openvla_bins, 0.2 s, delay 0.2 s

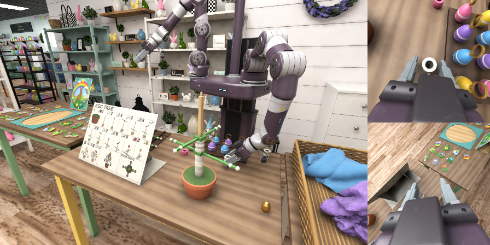R -282 -375 1089, -70 71 2, -33 -34 88, 56. L 207 176 856, -61 56 56, 44 -34 83, 56. Base. Camera 1269, -1 -93 -36

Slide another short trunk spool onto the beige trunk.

128 128 128 128 128 128 152 128 126 127 128 128 129 62 128 128 128
